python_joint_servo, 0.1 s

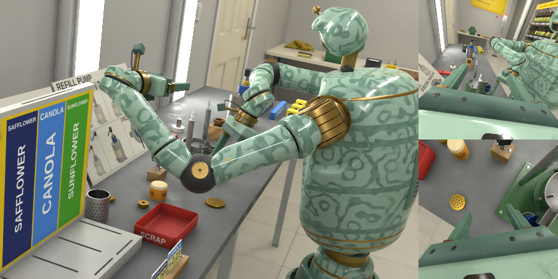R joints 105 2 -95 114 -139 89 38, 396 117 95, 26 31 -91, 78 -63 1, 76. L joints 63 40 -9 82 -88 119 -94, 527 243 313, -12 -99 -7, -99 13 -1, 89. Torso joints 211. Base. Camera -173 1468 639, 40 -86 -32, -88 -46 15
right.servo_j([1.826, 0.041, -1.651, 1.990, -2.432, 1.554, 0.665])
right.gripper.move(0.076)
left.servo_j([1.106, 0.699, -0.161, 1.432, -1.543, 2.075, -1.641])
left.gripper.move(0.089)
torso.move(0.211)
base.move(0.000, 0.000, 0.000)

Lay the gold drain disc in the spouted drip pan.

right.servo_j([1.754, -0.003, -1.671, 1.965, -2.426, 1.365, 0.465])
left.servo_j([1.027, 0.780, -0.140, 1.402, -1.539, 2.114, -1.747])
left.gripper.move(0.085)
